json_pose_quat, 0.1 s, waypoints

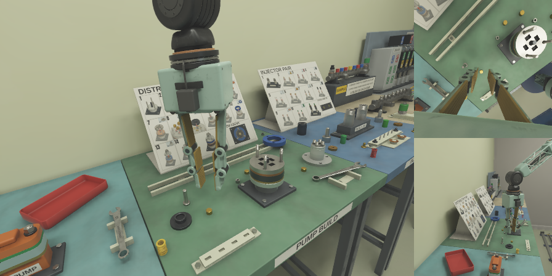R 770 -327 93, -2 0 -100, -98 19 2, 33. Base. Camera 695 54 344, 17 -91 -37, -99 -15 -9
{"arm": {"position": [0.770, -0.327, 0.093], "rotation": [0.008, 0.636, -0.771, -0.006], "gripper": 0.033}, "base": [0.000, 0.000, 0.000]}

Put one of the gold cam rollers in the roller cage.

{"arm": {"position": [0.773, -0.325, 0.061], "rotation": [0.000, 0.650, -0.760, 0.000]}}
